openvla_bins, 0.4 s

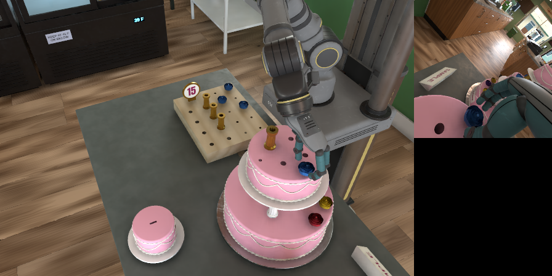R 197 52 703, 2 71 71, 45 63 -64, 36, tips 12 15 105, 20 64 106, 5 64 105. Base. Camera 1571, -2 -71 -70

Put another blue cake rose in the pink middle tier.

121 86 139 128 131 132 122 128 128 128 128 128 128 128 129 128 128 128 128
